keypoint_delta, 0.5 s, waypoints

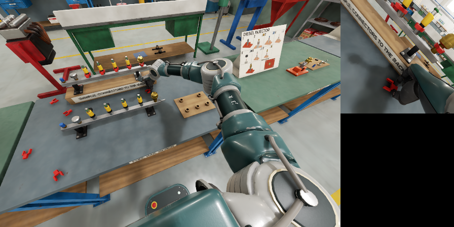R -142 535 612, 1 100 0, -64 1 77, 2, tips 15 33 124, 16 57 125, 6 44 70, -10 40 62, -21 40 56. Base. Camera 551, 0 80 59, 100 0 0

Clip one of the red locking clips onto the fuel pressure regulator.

R523439456472500536487494535t501514496i502485494m500500495r500501495l500501497 B500500500
